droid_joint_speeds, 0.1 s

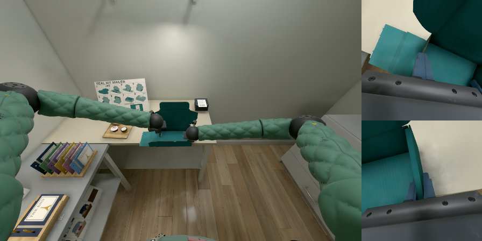R joints 70 36 -104 109 28 -69 92, 751 -72 823, 58 0 -82, 1 -100 0, 9. L joints 90 40 -118 115 40 -68 105, 752 157 902, 53 9 -84, 20 -98 2, 0. Torso joints 777. Base. Head 0 42. Camera 148 0 1542, 74 0 -68, 0 -100 0

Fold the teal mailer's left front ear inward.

[0.00, 0.00, 0.00, -0.01, 0.01, 0.00, 0.00, 0.96, -0.03, 0.25, -0.08, -0.01, -0.99, 0.26, -0.13, 1.00, -0.001, 0.000, 0.000, 0.00, 0.00, 0.00]
